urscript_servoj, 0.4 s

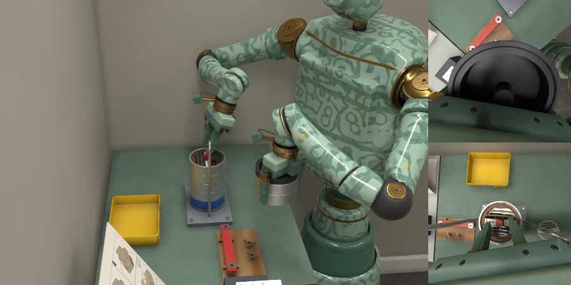R joints 56 52 -63 136 91 -126 129, 399 -219 225, 37 -8 -92, -22 -98 0, 36. L joints 65 29 -64 120 124 -139 49, 380 98 242, 1 -4 -100, -100 -9 -1, 109. Torso joints 371. Base. Camera 1131 905 1043, -48 -71 -52, -83 55 1
servoj([0.9830, 0.9079, -1.1080, 2.3757, 1.5876, -2.1926, 2.2460]) # right
rq_move(171) # right
servoj([1.1379, 0.5080, -1.1224, 2.0884, 2.1623, -2.4284, 0.8602]) # left
rq_move(1) # left
set_torso([0.371])
set_base([0.000, 0.000, 0.0000])

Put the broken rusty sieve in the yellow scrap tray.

servoj([0.8939, 0.8906, -1.1211, 2.3315, 1.4377, -2.1126, 2.1739]) # right
servoj([1.1407, 0.5094, -1.1201, 2.0916, 2.1662, -2.4269, 0.8614]) # left
rq_move(23) # left
set_base([0.000, 0.000, 0.0003])
